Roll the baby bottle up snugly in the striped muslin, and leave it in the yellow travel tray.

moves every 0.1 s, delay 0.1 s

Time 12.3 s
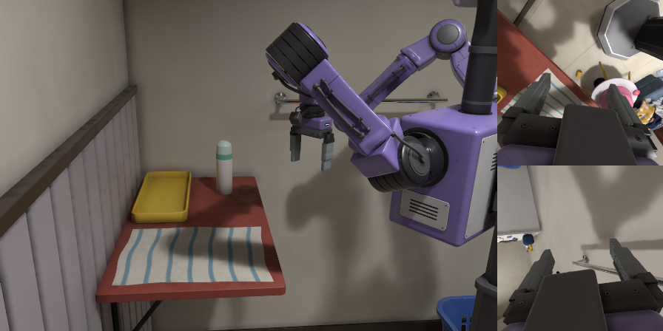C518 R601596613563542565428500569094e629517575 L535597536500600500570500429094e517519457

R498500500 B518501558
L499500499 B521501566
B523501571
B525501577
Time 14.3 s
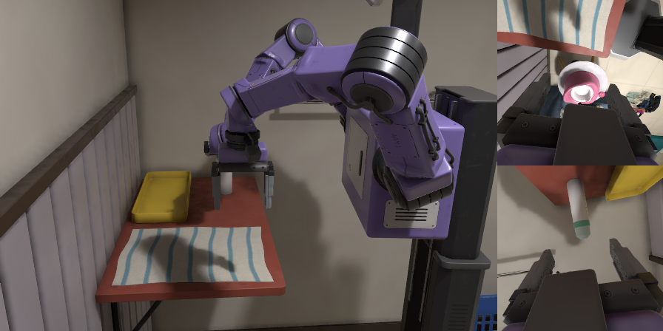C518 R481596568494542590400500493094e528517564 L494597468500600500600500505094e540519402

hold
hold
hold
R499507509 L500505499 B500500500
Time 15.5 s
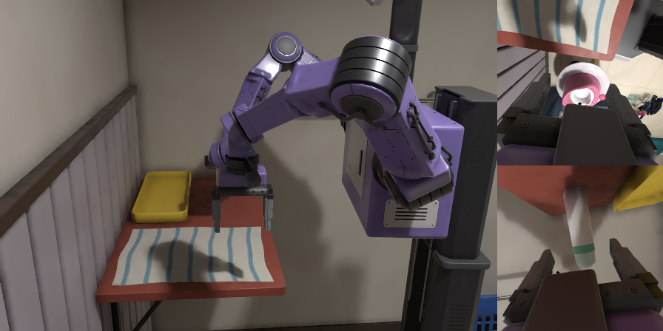C518 R478616594493542590400500492094e520528581 L493611466500600500600500505094e536523402

R500504507
hold
L500499500
hold
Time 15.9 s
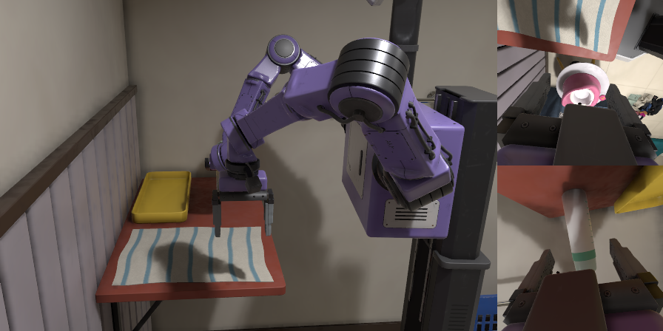C518 R478617596493542590400500492094e520528582 L494611466500600500600500506094e536523401

hold
hold
R499506511
R498511524e499510517
R498517535e500514524
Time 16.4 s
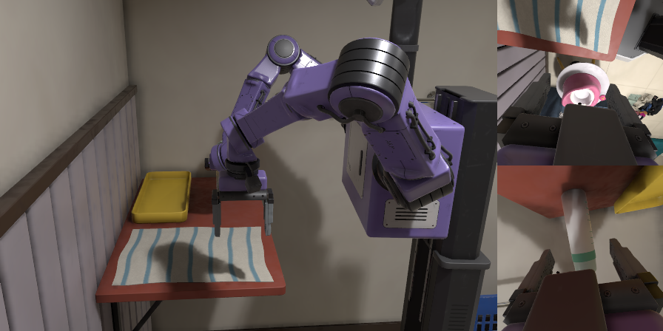C518 R477619599493542590400500492094e520530585 L494611466500600500600500505094e536523402

R497518538e501514526
R498517536e501514523
R498514531e502512520
R499509520e502508513
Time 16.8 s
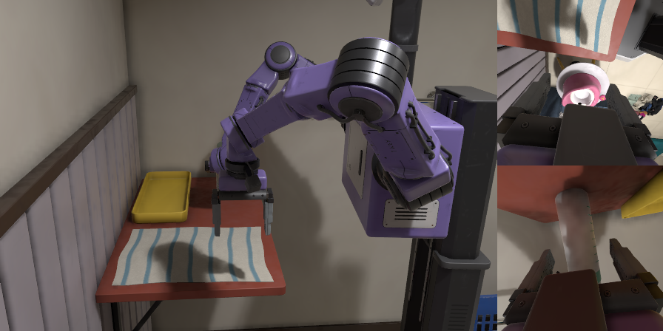C518 R477625613493542590400500492094e520535594 L493611466500600500600500505094e536523402

Re501504506
hold
R500500499500500500460
R500500499500500500460
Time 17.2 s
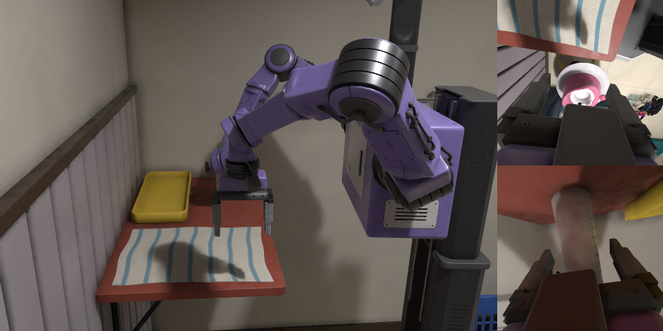C518 R476626615493542590400500492082e521536595 L493611466500600500600500505094e536523402

R500500500500500500468
hold
hold
R500500500500500500492
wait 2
R500495496496500500500
R500490491492500500500
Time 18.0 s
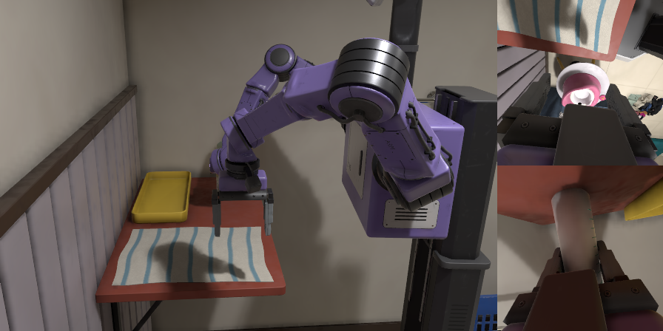C518 R476626615493542590400500492055e521535596 L494611466500600500600500505094e536523402

R500485484486500499500
R500483479482500499500
R500486473480501499500e523492522
R499491470479501499500
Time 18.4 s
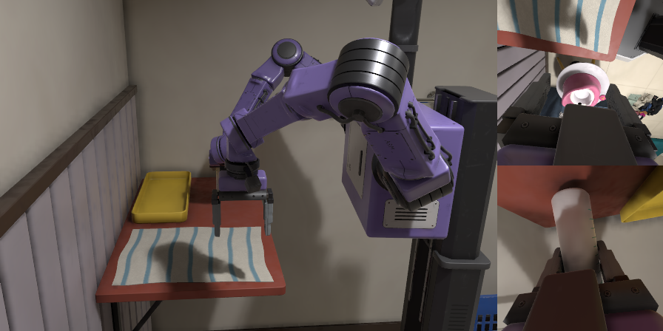C518 R476621609493558581400500492055e529531602 L494611466500600500600500505094e536523402

R499498466479500498500
R499501464479500499500
R499503461479500499500
R499504458479500499500e503507510
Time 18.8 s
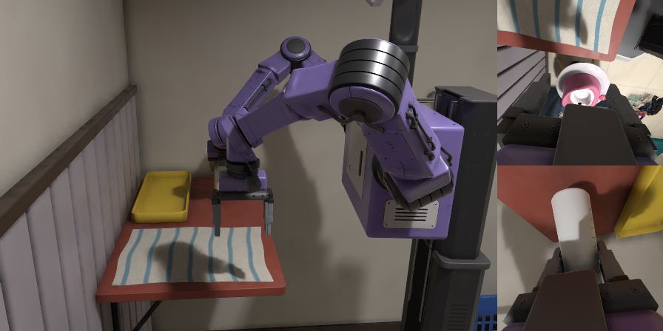C518 R476620596495578563400499493055e533531607 L493611466500600500600500505094e536523402

R499504455478500498500e500510509
R499506453478501498500e498510507
R499506451478501499500e496510504
R499507448479501499500e493510502
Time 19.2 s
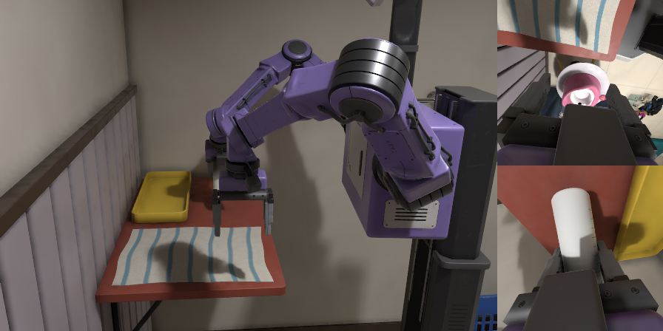C518 R476622580497592539400500493055e532534609 L493611466500600500600500505094e536523402

R499507445479500499500e491511500
R499508442478500499500e488513498
R499510440478500499500e487514496
R499511437478500499500e484516494
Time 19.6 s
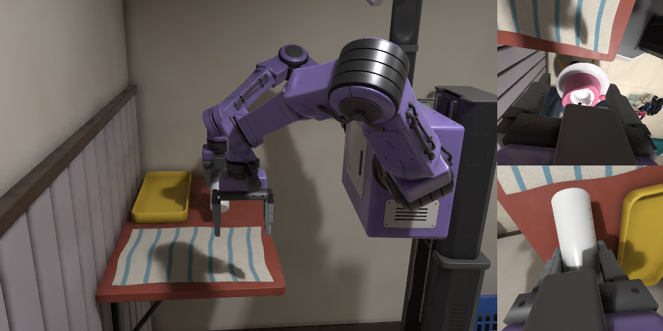C518 R475624559498599513400499494055e528538609 L494611466500600500600500505094e536523402

R499513436478500499500e482518491
R498514435479500498500e480519488
R498516435480501498500e479522486
R499517435480501499500
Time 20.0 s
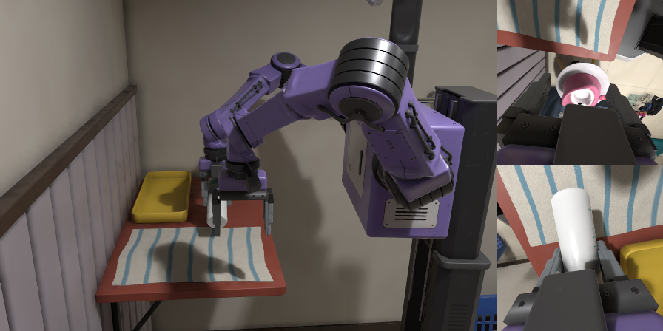C518 R475629536501599487400500494055e521545604 L494611466500600500600500505094e536523402

R499518436481501500500
R499517440483500500500
R499515451486500499500
R499512464490500499500e489519489
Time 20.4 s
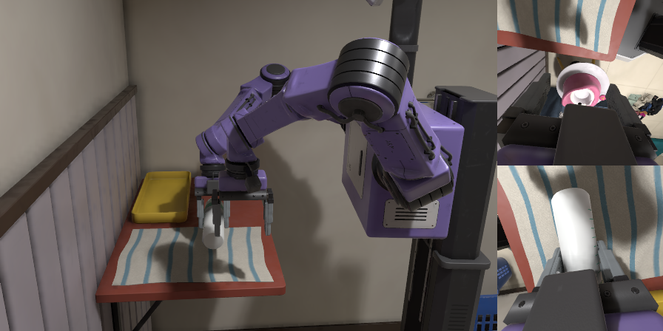C518 R474635513502594465400500494055e514553597 L493611466500600500600500505094e536523402

R500507480494501500500
hold
hold
hold
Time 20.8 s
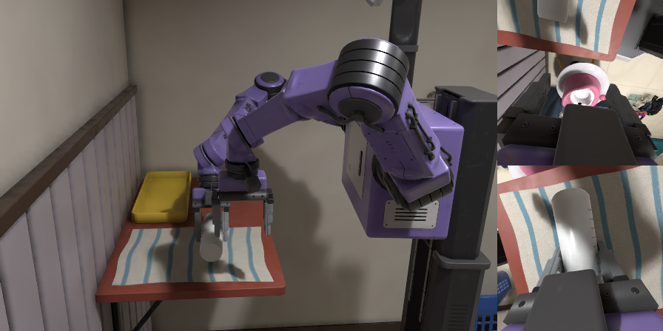C518 R474637506502591458400500495055e512556596 L493611466500600500600500505094e536523402

hold
R500506500
R500512500500499500500
R501516500
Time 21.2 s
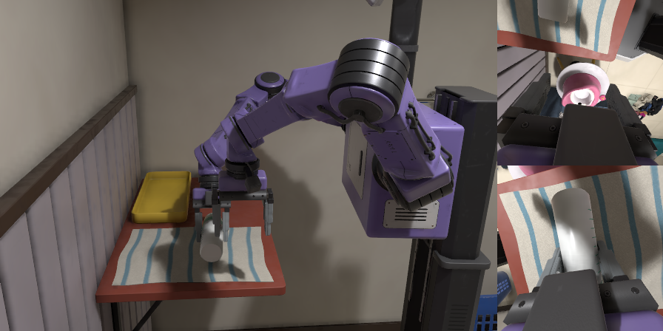C518 R474639506502591458400500495055e512557595 L493611466500600500600500505094e536523402

R500515500
R500510500
R500504500500500499521
hold
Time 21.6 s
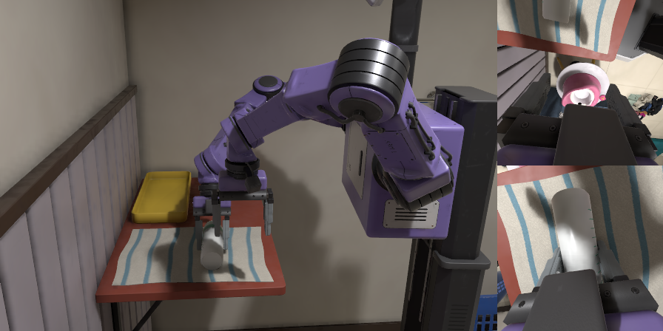C518 R474643506502591458400500494056e511559595 L494611466500600500600500505094e536523402

R500501500
hold
hold
hold
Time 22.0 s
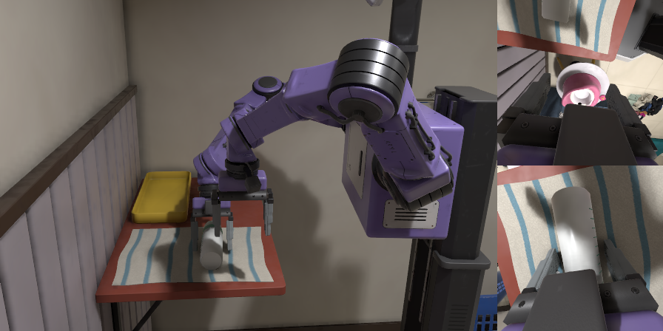C518 R474644506503591458400501494076e511559594 L493611466500600500600500505094e536523402

R500487500 L508507509500500500460
R501475500 L516514519500500501460
R503466501501500501500e507482506 L524524530500500501460
R507467504504500501500e507479504 L527530535500500500485e478496532
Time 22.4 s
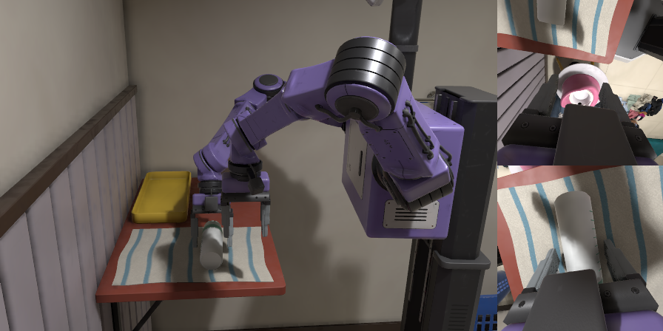C518 R474638506503591458400501494076e513555596 L497615470500600500600500506045e533521406

R515477511509500501500e508475501 L525537536500500500500e472500539
R523490517514500501500e508472497 L521540535e471503544
R532499524517500501500e510471498 L513539530e473507543
R538501528517501501464 L507536525e476510538
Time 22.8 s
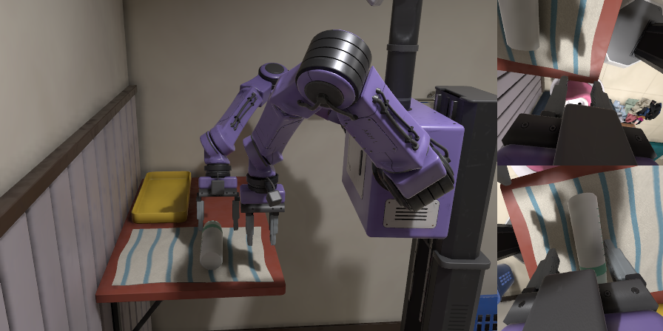C518 R480631510501595470400499494076e516545596 L505628483500600499600500506040e523522422

R540505529516501501500 L502531519e480512531
R540511528515500500500 L501528515e483512526
R536521524513500500500 L499525512e486512522
R532529521511500500500 L499523509e488512519
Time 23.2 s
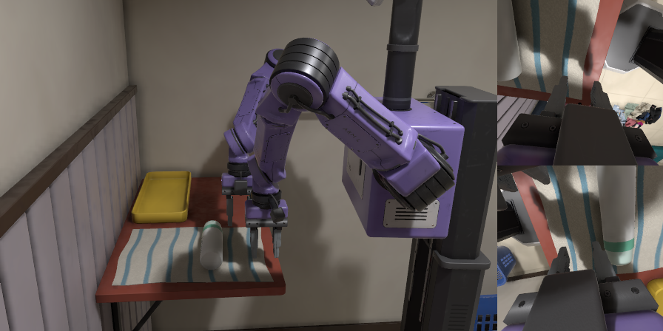C518 R495633520500599489400499495040e520537595 L507640490500600499600500506040e516526433

R526531517508500500500 L499515506
R521527514506500500500
R513517508
R506508504502500500500 L500500500
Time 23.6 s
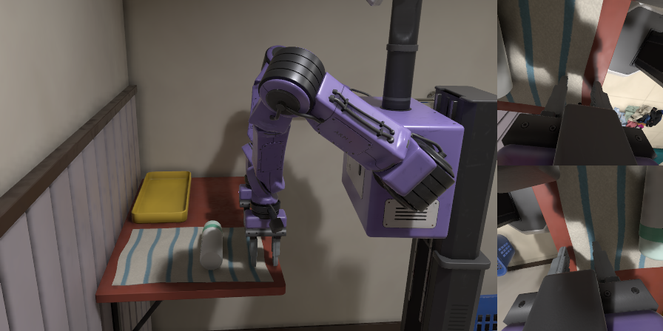C518 R504644527499600499400499495040e518537592 L506645492500600500600500506040e514528436

hold
R500500500
hold
L500500500
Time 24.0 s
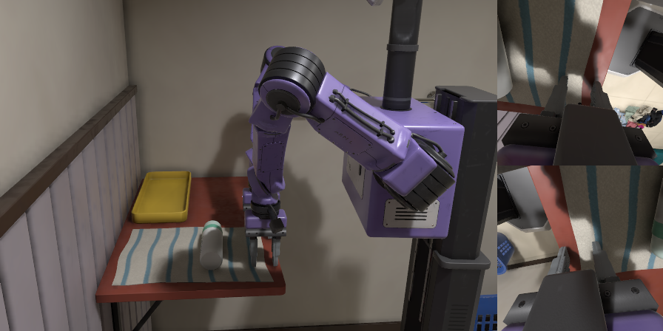C518 R505645527499600500400499495040e518537591 L506645492500600500600500506040e514528436

R500503500500500499500 L500503500
R500506500 L500506501
R500507500500499499500 L499506501
L499504500
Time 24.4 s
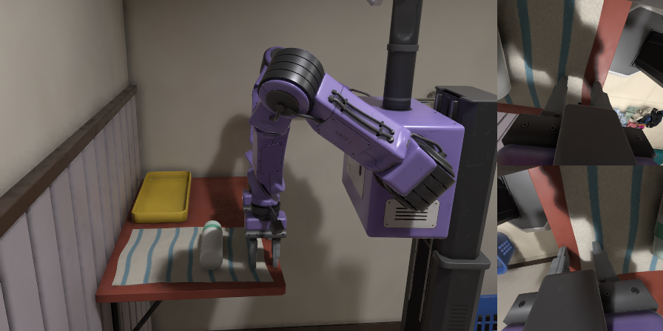C518 R505646527500600500400500495040e517538591 L506646492499600500600501506040e513528437

R500504500 L500504500
R499503500 L500503500
R500502500 L500502500
R500502500500500499460 L500502500500501499460
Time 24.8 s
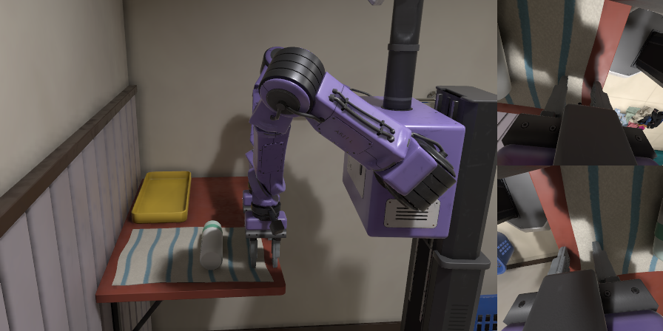C518 R505646527500600500400500494040e517538590 L506646492499600500600501506040e513528437

hold
R500502501
hold
R500501501 L501501499
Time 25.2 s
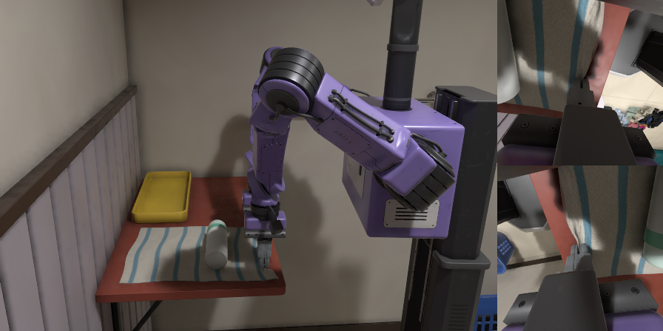C518 R505646527500600500400500494002e517538591 L506646492499600500600501505002e513528437

hold
hold
L501502500
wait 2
R510500501500500497500 L510500500500500496500
R519498501501500494500 L520498501500499493500
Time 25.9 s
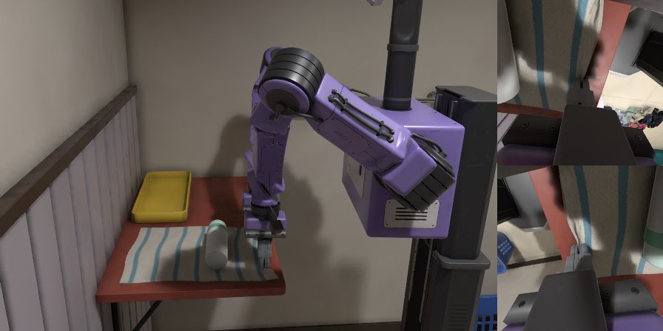C518 R505646527500600500400500494002e517538591 L506646492499600500600501505002e513528437

R525492501501500491500 L525493501500499490500
R522484501501501490500 L522485501500500489500
R507470501e511492513 L508470500500500492500
R491458500e515488514 L492458500
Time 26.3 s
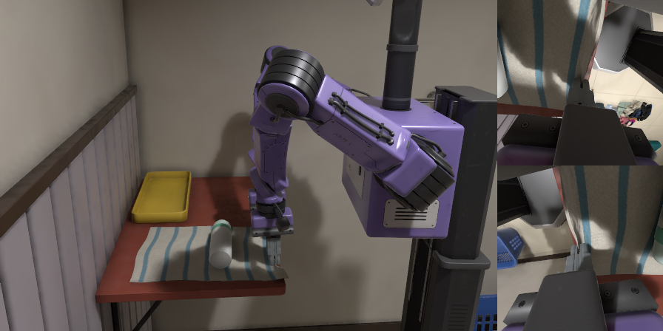C518 R513642527510599501401510495002e519535593 L514642493511599500599489506002e514528432

R477452499500500500500e516486511 L477452499500500500500
R469453498500500501500e513487505 L469453499500500502500
R460460498500500503500e507491500 L460460498500500503500
R453469497500500504500e500496495 L453469497499500504500
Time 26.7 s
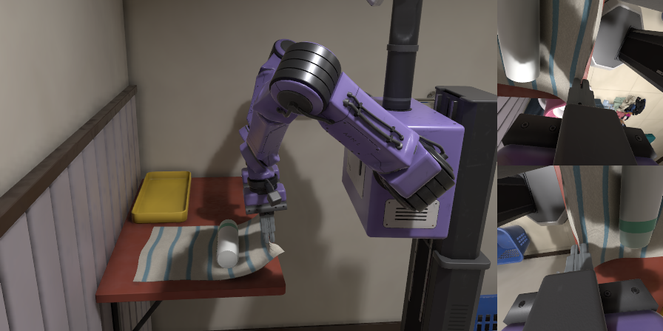C518 R504625527510599500401510495002e525531596 L506625492511599501599489506002e519524424

R447481497500500505500e494501491 L447481497499500505500
R444492497500500506500e488507487 L445492497499500506500
R444506498500500506500 L445506497500500506500
R448519498500500506500 L449519497500500506500
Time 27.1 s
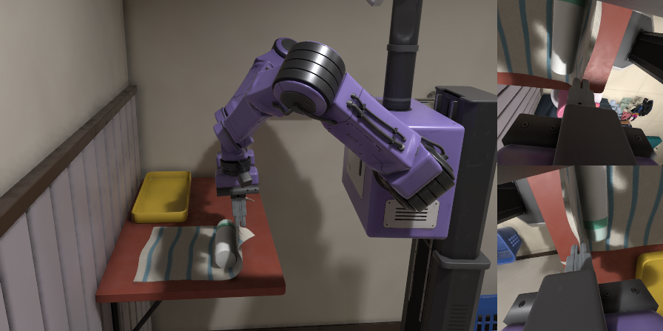C518 R485618526505600500400505495002e521533592 L487619491505600500600495506002e517527425

R459531498 L459530498e481524509
R471536499 L470535498
R483535500 L482533499
R491528500500500501512 L491528500500500501512
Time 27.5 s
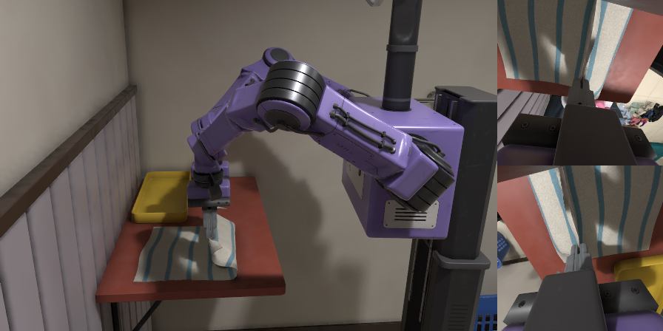C518 R470629525501600500400501495002e514540587 L472629490502600500600498506002e511535428

R496517500 L497517500
R498507500 L498507500
R498498500 L497497500
R497492500 L497492500
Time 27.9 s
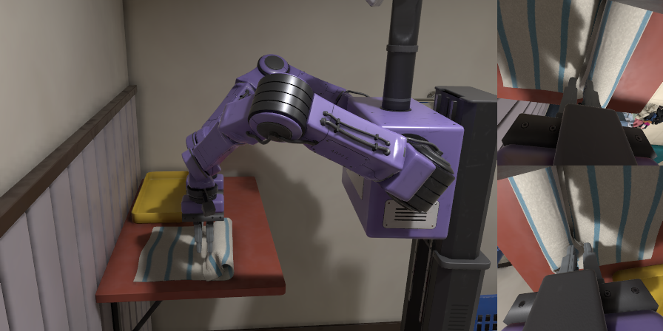C518 R469635525500600501400500495014e513542586 L470635490501600500600499506014e509537429

R498484500e503496504 L498485500
R501479498499500500508 L501482500500500500508
R510483491497500500500 L510484503502500500500
R519491484496500500500 L519490505505500500500
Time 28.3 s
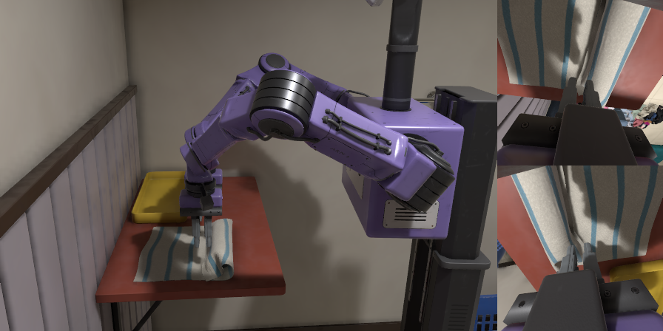C518 R468629525500600500400500495022e514540587 L470630490501600500600499506022e511534428

R526497480495500500500 L527495507506500500500e507494485
R529500479495500500500 L530498507506500500500
R532501484496500499500 L532501506504500500500
R533503491497500499500e505496506 L532503504
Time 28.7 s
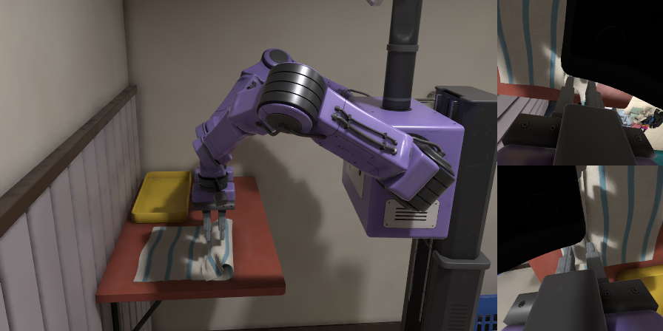C518 R478628518500600494400500495022e516537587 L480628493500600507600499506022e514532424

R531505497e505497508 L528505503501500500500
R526507500 L523506502
R515505501 L513505501
hold
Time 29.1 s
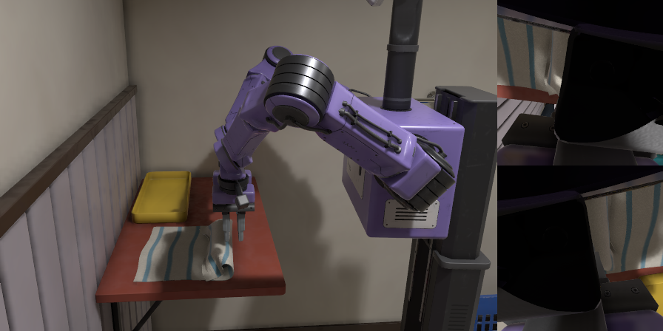C518 R488630516501600492400500495022e518536589 L490629494500600508600500506022e516529424

hold
R500500500 L500500500
hold
R500501500 L500501500
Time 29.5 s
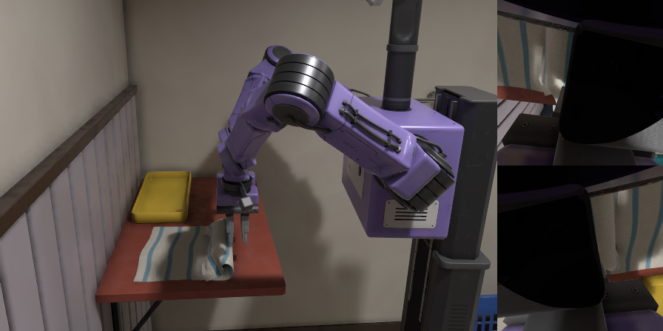C518 R489630517501600492400500495022e518536590 L490630494500600508600499506022e515529424

R495506499500499501500 L495506499
R489512499 L489512499501500501500
R484510499 L484510499
R480504499 L481504499
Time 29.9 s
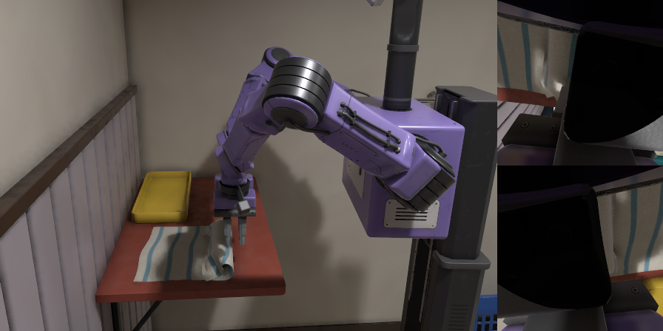C518 R486633516500600492400500494022e516538588 L487633494499600509600500506022e514531424

R479500499 L479500499
R477501499 L477501499e493511500
R477502499 L477502499e493512500
R477502499 L477503499
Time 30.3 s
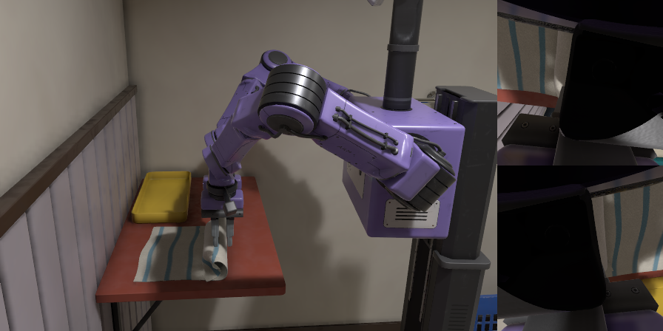C518 R478632516500600492400499494022e514540586 L479632493499600509600500506022e512534424

R478503499 L478504499
R478505499 L478505499
R477503499e493513495 L477503499
R476501498e493513495 L476501499
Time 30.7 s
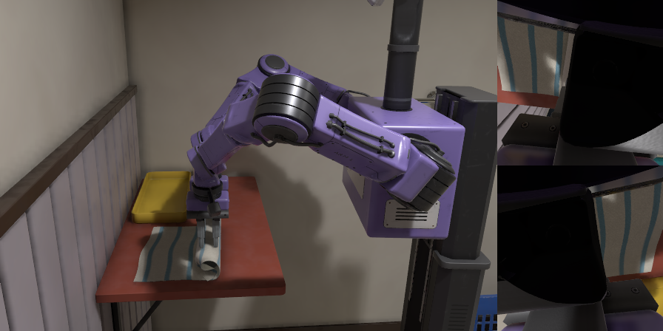C518 R470632515500600492400500494023e512543584 L471632493499600509600500506022e510538425

R474502498499500500500e493513493 L474501499
R473504498 L473503498
R473504498 L473504498
R475504498 L474505498
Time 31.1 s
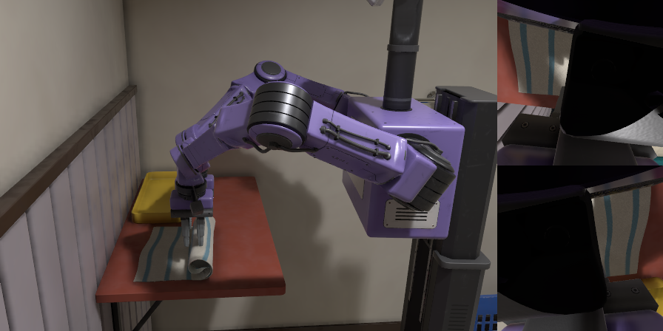C518 R461632515500600491400500494022e510547581 L462632492500600509600500506022e508541427

R475505498 L475506498
R477506499 L477506499
R484505499 L484506499
hold
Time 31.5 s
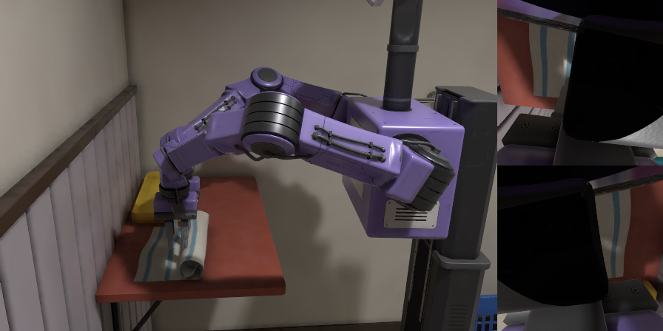C518 R452633514501600491400500494022e507551576 L453633492500600509600500506022e505545430

hold
hold
hold
R499501500
